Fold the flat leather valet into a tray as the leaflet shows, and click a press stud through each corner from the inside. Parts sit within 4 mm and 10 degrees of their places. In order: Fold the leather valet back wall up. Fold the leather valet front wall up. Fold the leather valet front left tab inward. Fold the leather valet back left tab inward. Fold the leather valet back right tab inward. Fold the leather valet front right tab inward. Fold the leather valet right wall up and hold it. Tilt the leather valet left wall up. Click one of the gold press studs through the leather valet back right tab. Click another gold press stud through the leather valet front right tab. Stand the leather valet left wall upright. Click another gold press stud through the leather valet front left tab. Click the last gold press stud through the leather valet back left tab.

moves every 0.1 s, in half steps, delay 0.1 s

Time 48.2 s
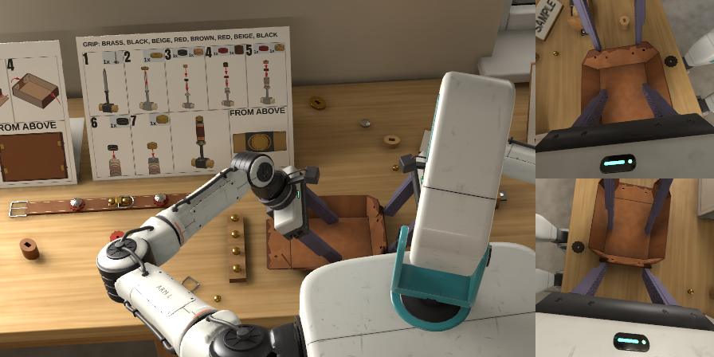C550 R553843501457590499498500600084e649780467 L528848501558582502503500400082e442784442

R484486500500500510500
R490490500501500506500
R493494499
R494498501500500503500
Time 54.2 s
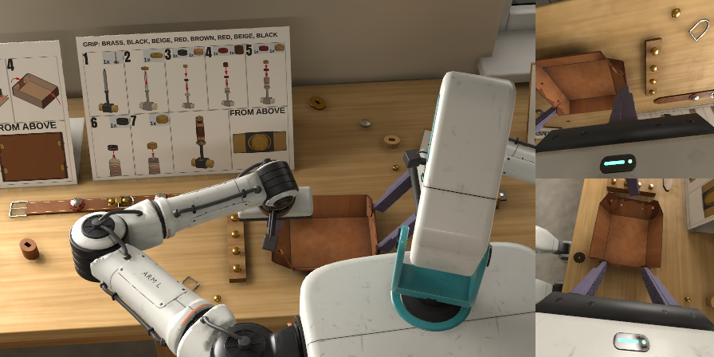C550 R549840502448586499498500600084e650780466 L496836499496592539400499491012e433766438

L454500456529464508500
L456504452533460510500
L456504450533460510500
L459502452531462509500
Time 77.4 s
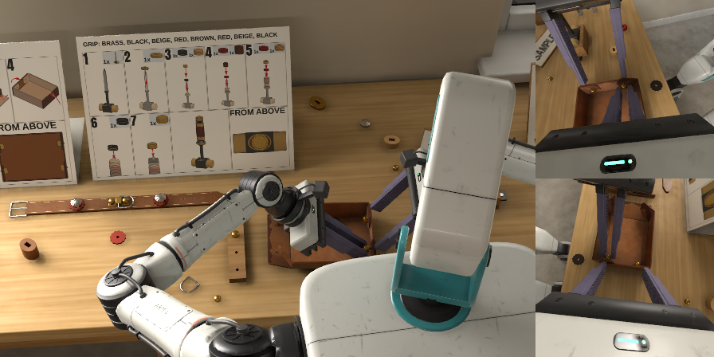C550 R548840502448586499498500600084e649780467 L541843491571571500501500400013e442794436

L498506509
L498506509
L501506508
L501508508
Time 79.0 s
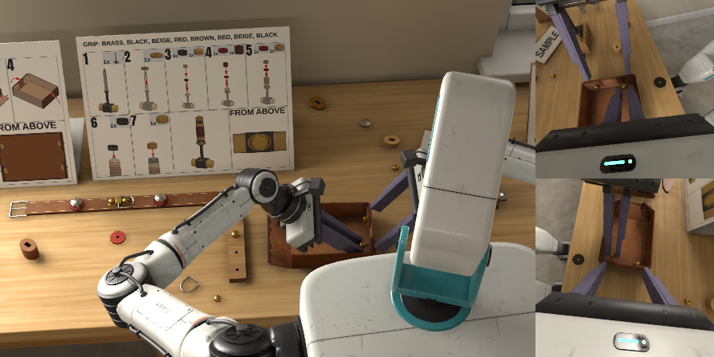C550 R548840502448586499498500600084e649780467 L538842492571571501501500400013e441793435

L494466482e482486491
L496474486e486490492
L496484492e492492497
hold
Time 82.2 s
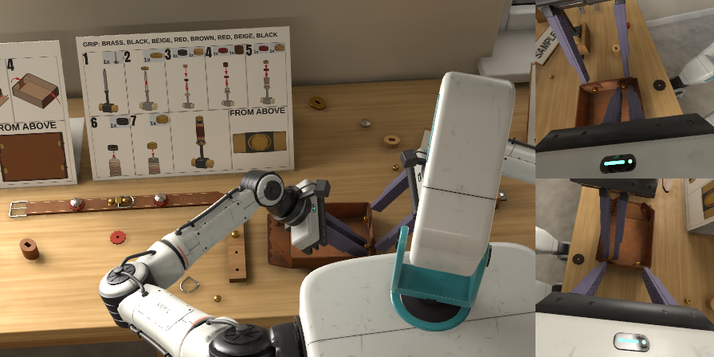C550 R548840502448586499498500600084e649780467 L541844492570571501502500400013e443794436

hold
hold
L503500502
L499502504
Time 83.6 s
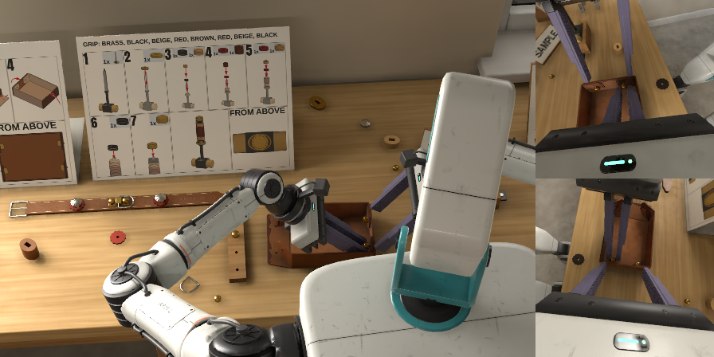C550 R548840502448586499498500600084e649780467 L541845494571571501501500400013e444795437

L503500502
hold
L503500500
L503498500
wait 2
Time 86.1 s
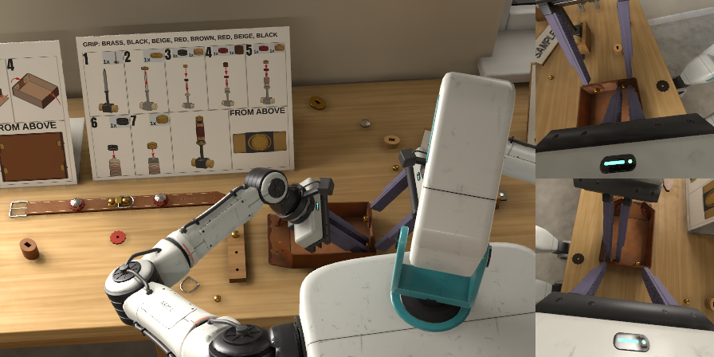C550 R548840502449586499498500600084e649780467 L542845494570571501502500400013e445795438

hold
hold
L500502503500500500510
L502502501500500500506
hold
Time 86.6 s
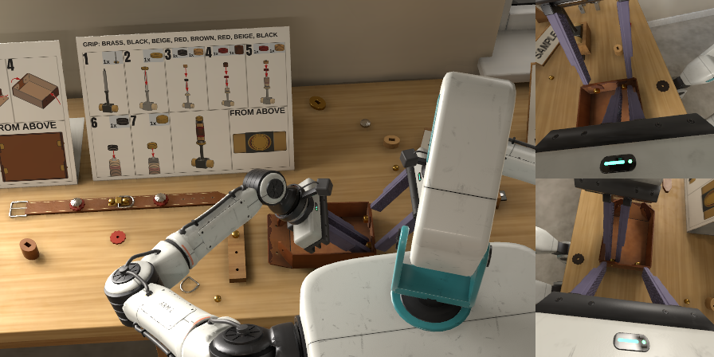C550 R548840502448586499498500600084e649781467 L542845494571571501502500400013e445795437

L499500502
L483486505e487486497
L464470507500500500506
L445456508502502504500
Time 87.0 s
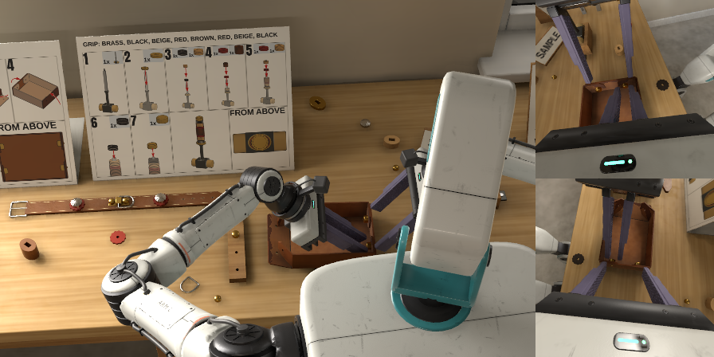C550 R548840502448586499498500600084e649781467 L538842495571571501502500400019e442793437

L435448507506508512500
L431462507515518530500
L431482507524528547500
L432492505529532556500
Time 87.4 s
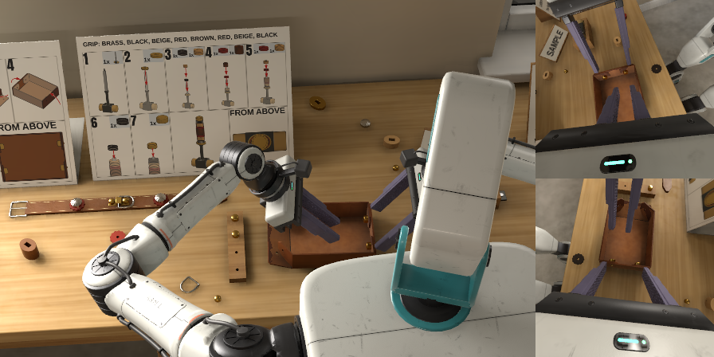C550 R548840502448586499498500600084e649781467 L524833496554584503488511401025e438783438

R501516496498500496540 L431494507531534560500
R501504496499500494540 L430492508533534562500e504446521
R498490496501500493540 L430492511531534560500e504448518
R487480497500500484540 L427498511531534560500e500462510
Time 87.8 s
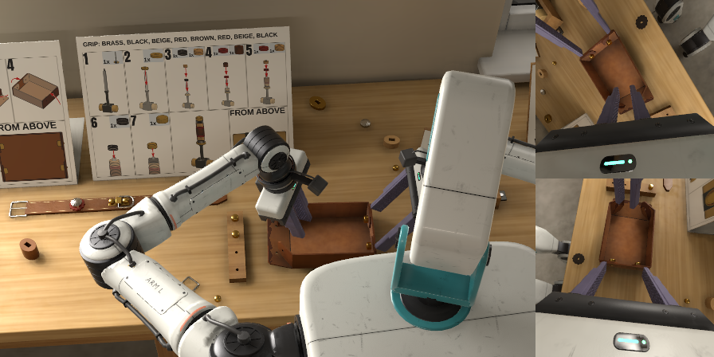C550 R548839501451587499498500600097e648780468 L508832498513598518455522413025e438771442

R474476500500500474532 L426506510532534559500
R463484501500500467500 L422514512532532559500
R457494499501502463500 L423518513531532558500
R456496501503502461500 L432518512529530554500
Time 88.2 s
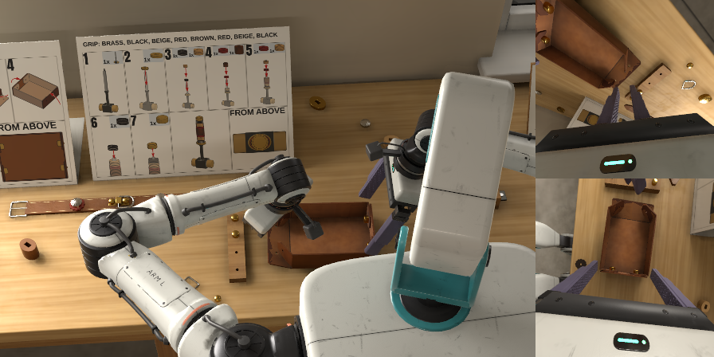C550 R540836501472596499499501600128e630773477 L491834501478588543426514434025e437768442

R453496501503500461500e378458526 L443514508524526547500
R452500500502500466500 L458508508518518535500
R452502500501500473500 L472504506513512523500
R460506499501500486500 L486504502506508512500
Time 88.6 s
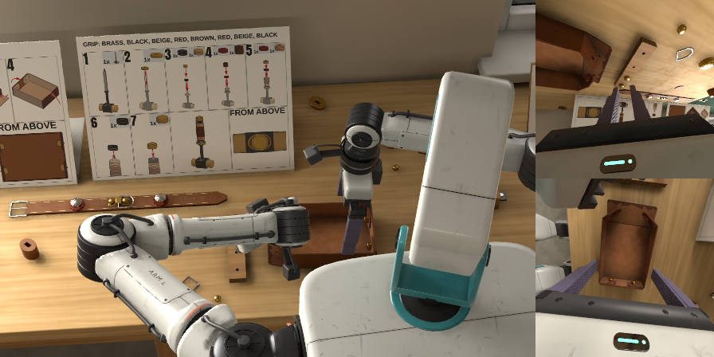C550 R530836502498600499499501600128e603767481 L481836503464572560415501447025e436769441

R473510499501500496500 L496502499502502504500
R487508500
hold
hold
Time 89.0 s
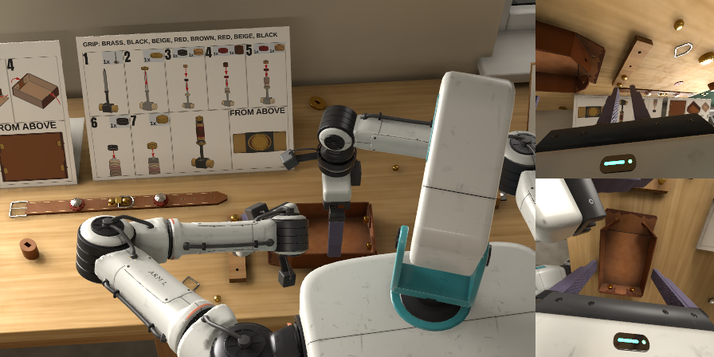C550 R526837502500600500499500600128e598767480 L481837502463571561414500448025e436769441

hold
hold
R498508499 L494514508
R496516499501498498500 L487526513
R496526499 L488532511
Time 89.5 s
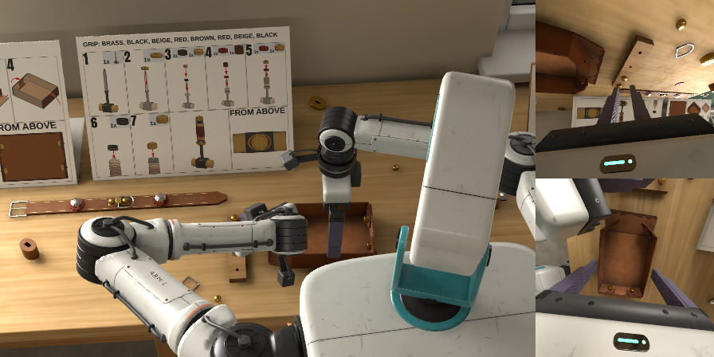C550 R526838501500600500498500600128e597768480 L479839504463571560415500448025e436770440

R498532499502498501500 L494530508
R501528498 L499520504
R502518501500500500492 L500512500500500500475
hold
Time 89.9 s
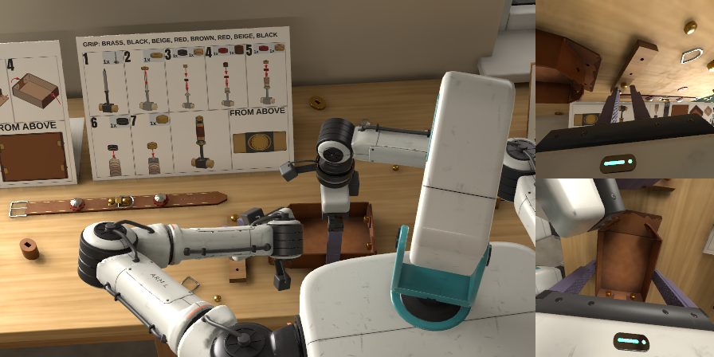C550 R526844501500600500498500600128e597771479 L478844505463571560415500448025e436773440

hold
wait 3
R500500500500500500497
hold
R500500500500502500500
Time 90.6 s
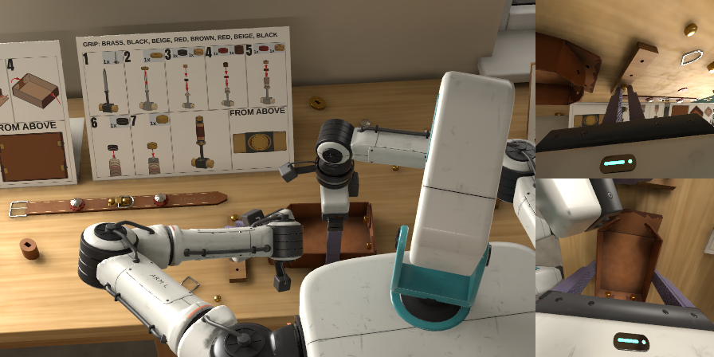C550 R526844501500600500498500600122e597771479 L478844505463571560415500448013e436773440

R500496500500516500500 L500496500
R500492500500530500500 L500488500
R500490500500546500500 L500468500498496493500
R500490500500560500500 L498454499491492485500
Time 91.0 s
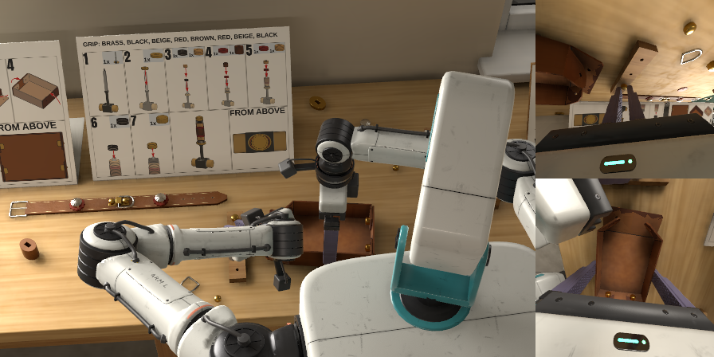C550 R526843501500600500514500599122e597771479 L479842505464571560415500448013e435771440

R500494500500570500500e500496500 L497464495484484472500
R500496500500574500500 L499482492478476460500
R500498500500576500500 L501490493475472455500
R500500497500578500500 L503488492473472450500
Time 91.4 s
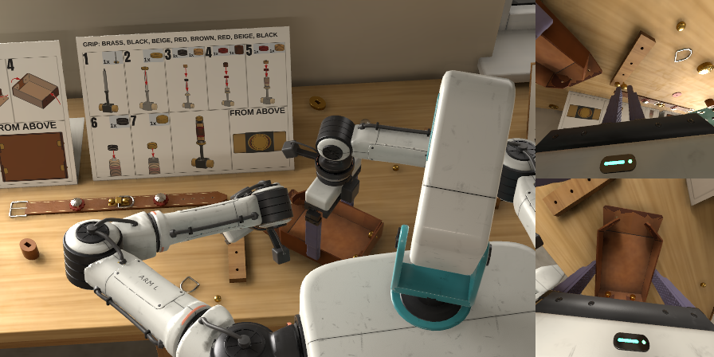C550 R526842502500600500564500577122e597771479 L478836504475586545425512435013e430766435

R500500500500580500500e500502500 L505486491473472448500
R500498500500578500500 L505486491473472448500
R500498500500576500500 L506486492471470446500
R500500500500576500500 L508482493471470446500
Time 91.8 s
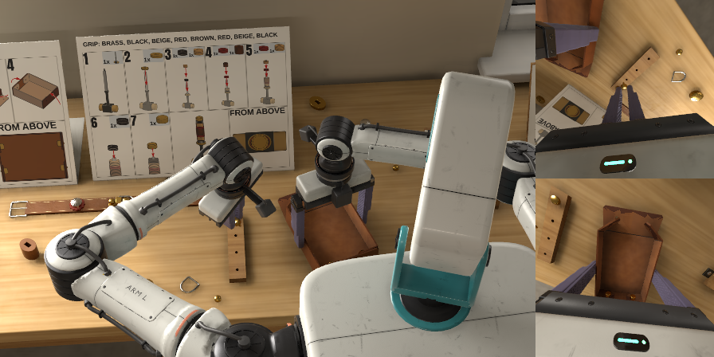C550 R526842501500600500597500526122e597772479 L479832502505597522449521417013e426766430

R500500500500574500500e498502499 L508480493471470446500e490504484
R500500500500574500500 L506480492473470448500
R500498500500576500500 L507478495474470449500
R498500499500578500500 L508476496473472450500
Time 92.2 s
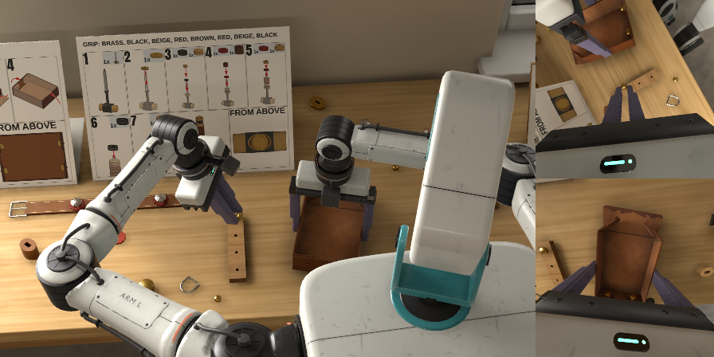C550 R526842501501600500595499468122e597774479 L481828501541591506478516404013e425768426

R498498499500580500500e501504498 L504476498476476456500
R500498500500580500500 L504480498482480465500
R500500500500578500500 L503486500487486474500
R501502498499574502500 L503490500491490483500
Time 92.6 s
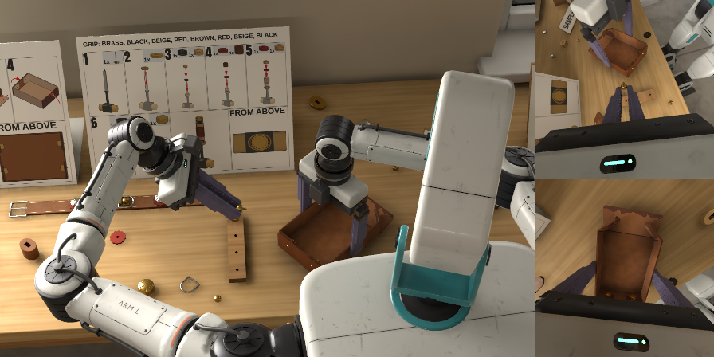C550 R525842501501600500558499419122e596775478 L481823500566575502499503400013e424772425

R500504500500568500500e501506498 L501496498495496491500
R500506500500558500500
R498506499500544500500 L500500500500500500500
R500508500500532500506
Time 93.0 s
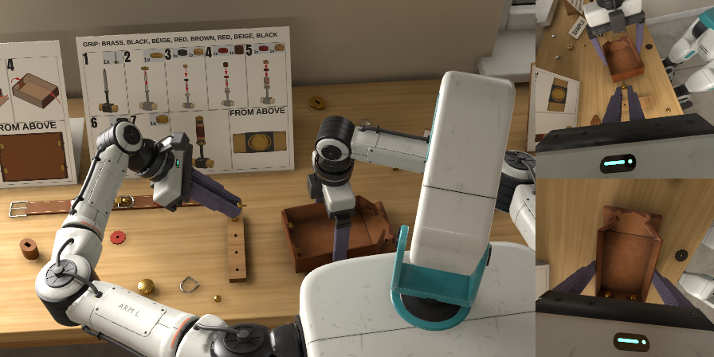C550 R525843501500600499513499401122e597777478 L481822500571571501502500400013e424773425

R500504500502516501500
hold
hold
hold
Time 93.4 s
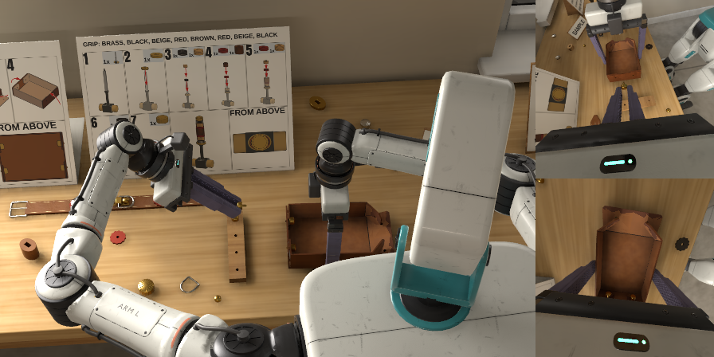C550 R525844501500600500502500400128e597778478 L482822500571571501502500400013e424773425

hold
hold
hold
L501498498
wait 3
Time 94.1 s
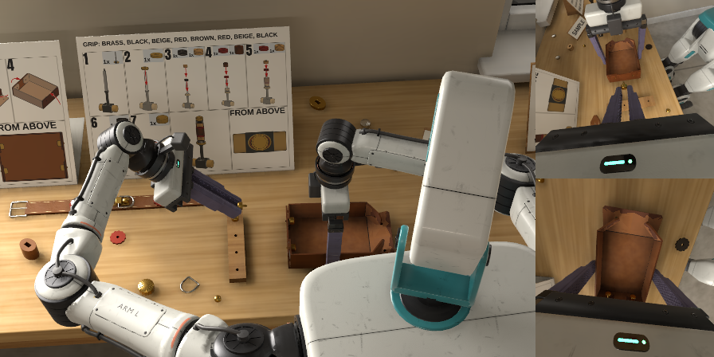C550 R526844501500600500502500400128e597778478 L482822500571571502502500400013e424773425

R500480500
R500462500500496500460
R507456501498482499460e508472506
R517460501498464499460e514470508 L503502500
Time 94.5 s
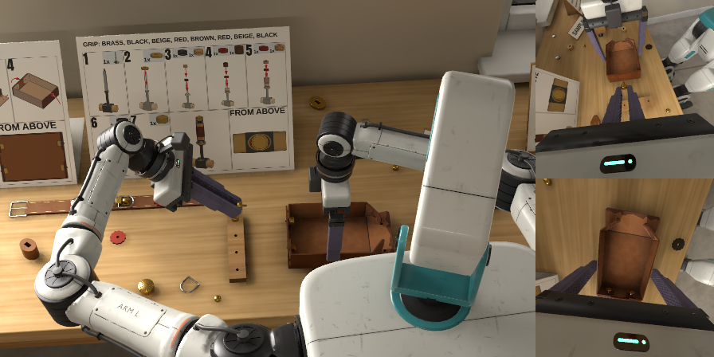C550 R526837501500600500509500400127e598774479 L482822500571571502502500400013e424773425

R524474501500440500460 L520506501
R533490500500420500463 L542512502
R537496501500412500500 L567522502
R536496500500410500500 L589528504e515512520
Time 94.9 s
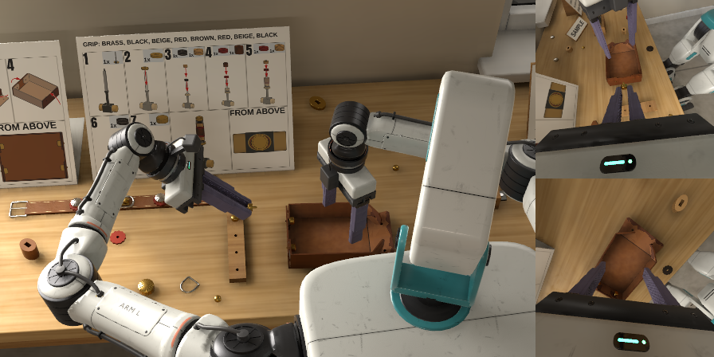C550 R533834502500600500561500420073e605772480 L491825500571571501502500400013e426774426

R536496500500412500500 L598530501e519512525
R537498501502412501500e544490502 L597530503500498500500e525516530
R539500503505412507500e554492499 L597532503e529520531
R539502503505412509500e562498496 L596536502e532520533
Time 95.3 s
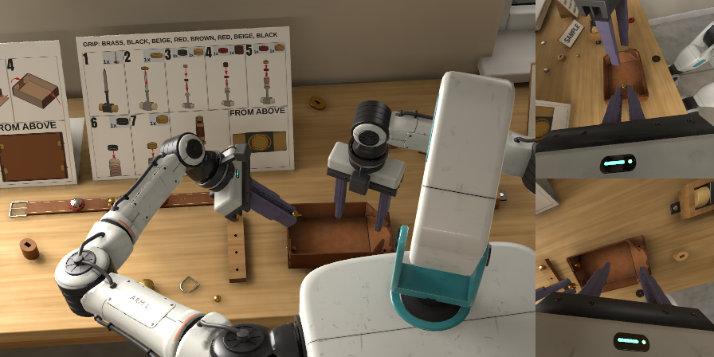C550 R541833502497600502597504477068e615770480 L513832501570571501502500400013e431778433

R540504501505410509500 L586550501
R540504501505410509500 L570560502
R540504501507412508500 L547552502
R536504500507414508500 L529536502
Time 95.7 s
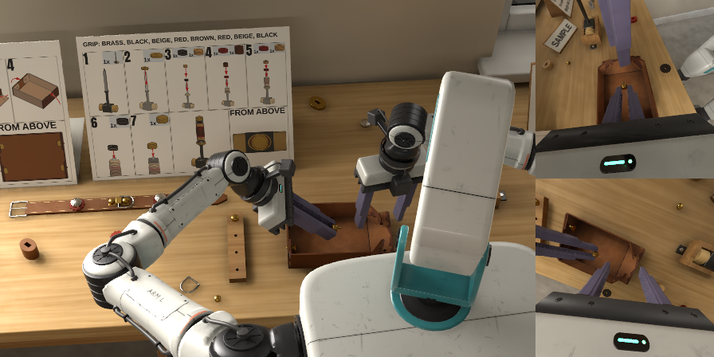C550 R550834502488599502589510545068e629771478 L529843501571571501502500400013e439784439

R528506500509414507500 L514534501
R524508501513412506500e534498489 L506534499
R522510502515412504500e531496489 L501522498
R519510502515414507500e530502488 L498516499
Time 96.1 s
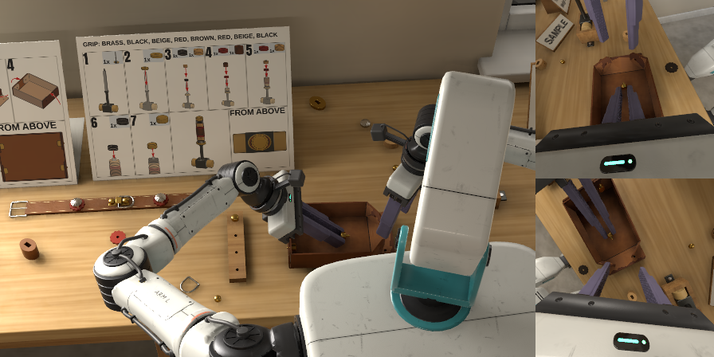C550 R556835502483598501541506591068e638771475 L531847501571570502503500400013e441787439

R514516501512426504500e523504490
R509520502510444503500
R502526501506468502500
R492528501502488501500
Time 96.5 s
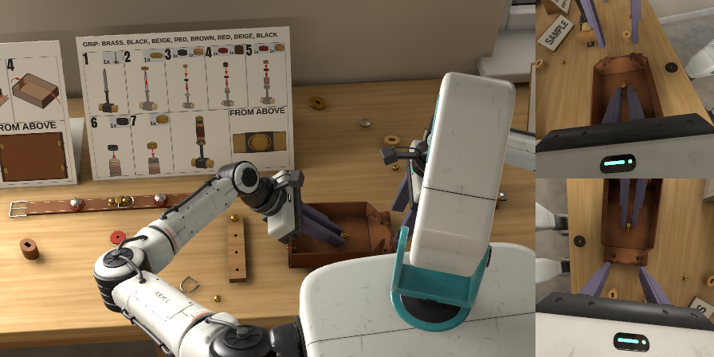C550 R558840502479598500499500600068e641773473 L531847501571570502503500400013e441787439

R466520501
R443512501
R437508499
R443506498
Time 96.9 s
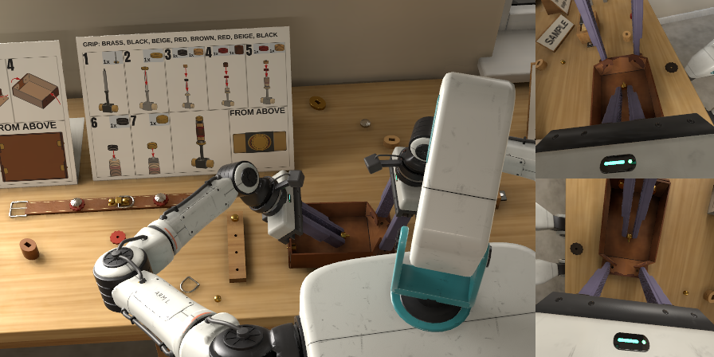C550 R548843502479598500497500600068e632775476 L531847501571570502503500400013e441787439

R454502500
R472500500
R512498502
R553496504500500500516
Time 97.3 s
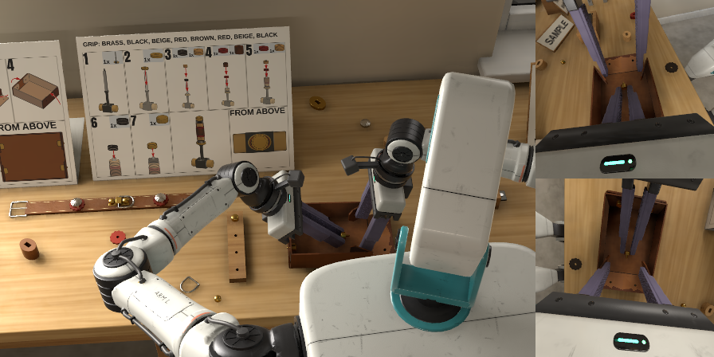C550 R543843501479598500497500600068e628776477 L531847501571570502503500400013e441787439

R580496505e572488480
R584500503499500502500
R559524503499500504500
R527548501498500509500
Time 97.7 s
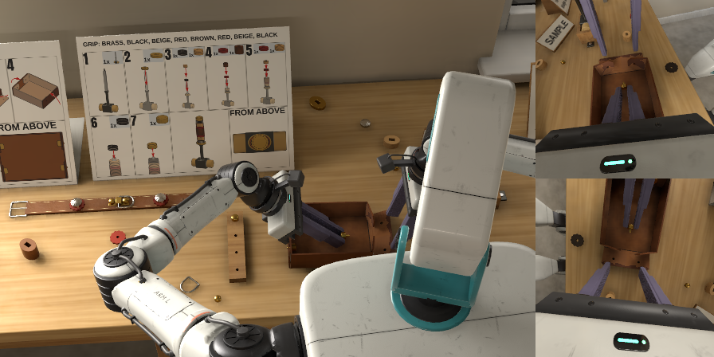C550 R559844502478597500498499600084e643775472 L531847501571570502503500400013e441787439

R503540502500500510500
R489516501500500510500
R484494500500500510500
R486482502500500510500
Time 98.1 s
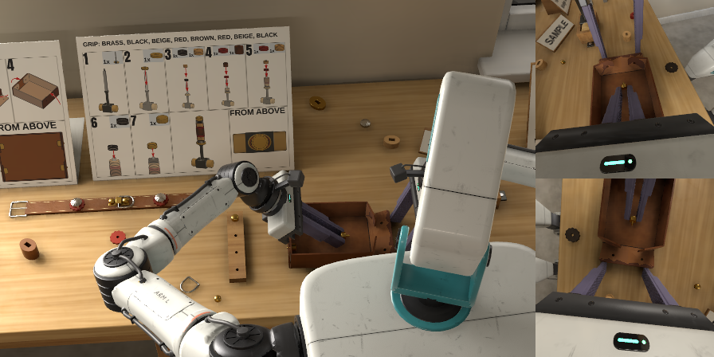C550 R558849502470595500497499600084e645779469 L531847501571570502503500400013e441787439

R483478502498500512500
R482480501500500513500
R477484500499500514500
R474486500498500516500
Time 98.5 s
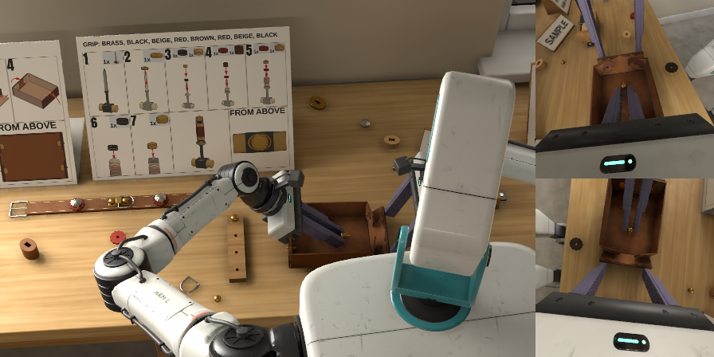C550 R554844502461592500498499600084e647779468 L531847501571570502503500400013e441787439

R472486500499500517500
R470484502501500518500
R479488501500500513500
R489490501
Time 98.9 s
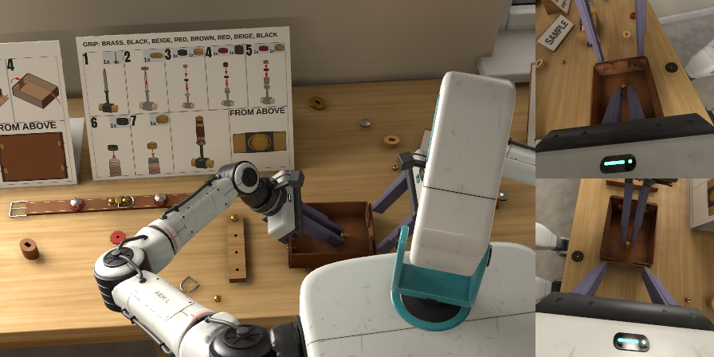C550 R548841502451587499498499600084e648781467 L531847501571570502503500400013e441787439

R493494499
R492496501
R494506501
R499512502 L500514500
